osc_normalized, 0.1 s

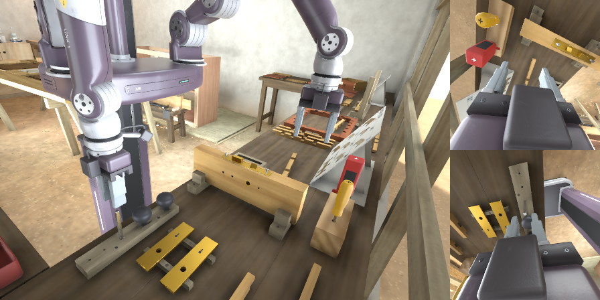R 243 -254 153, 0 -1 -100, -100 1 0, 28. L 545 146 275, 1 0 -100, -98 -20 -1, 68. Base. Camera 668 -473 504, -48 75 -45, 82 57 7

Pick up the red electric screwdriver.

[0.000, 0.000, 0.000, 0.000, 0.000, 0.000, 0.41, 0.050, -0.033, 0.001, 0.003, -0.006, -0.079, -0.44, 0.000, 0.000, 0.000]
